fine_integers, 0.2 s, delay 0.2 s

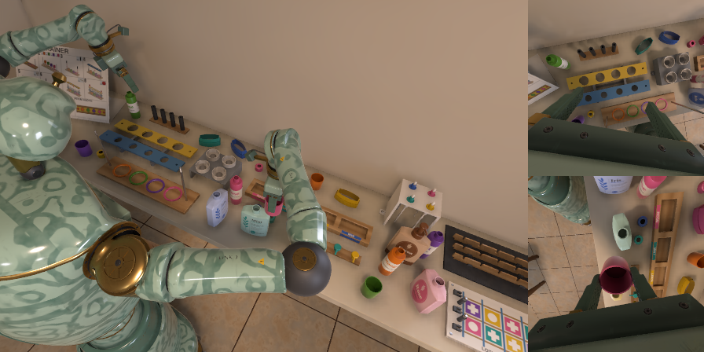R 442 -329 233, 0 -1 -100, 96 29 0, 50. L 505 321 332, 29 -8 -95, -29 -96 0, 110. Base. Camera -31 -543 902, 59 32 -74, 55 -83 8
44192,-32945,23259,18700,25165,-107,5022,50488,32099,33201,30347,-4431,4642,11000,0,0,0

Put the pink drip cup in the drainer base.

42808,-20807,24575,19363,24770,4,4700,50475,32114,33175,30340,-4426,4644,11000,-1,1,0
